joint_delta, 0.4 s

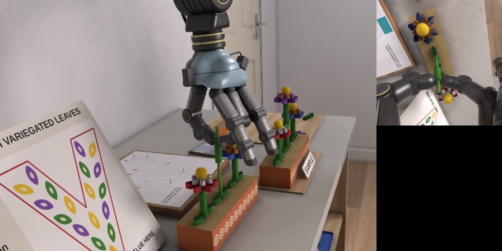R joints -32 57 40 80 -35 57 -82, 493 657 164, -6 2 -100, -94 34 6, 8, tips 0 -18 158, 30 100 174, 0 13 160, -30 100 174. Torso joints 578. Camera 167 1375 442, 46 -84 -29, -89 -46 -7

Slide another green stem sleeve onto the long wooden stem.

R490535479502482459508492t500503499i500500500m500495498r500500500
